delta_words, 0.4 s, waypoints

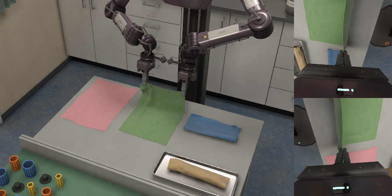R -26 1114 1528, -11 96 -25, -40 -27 -87, 2. L 160 1113 1443, -12 96 -25, 40 27 88, 2. Base. Camera 2069, -1 62 78, 100 1 0

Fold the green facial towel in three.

R left 10 down 10 near 30 tipaway 6 tipright 3 close 2 L left 10 down 10 near 30 tipaway 6 tipright 3 close 2 B500500500
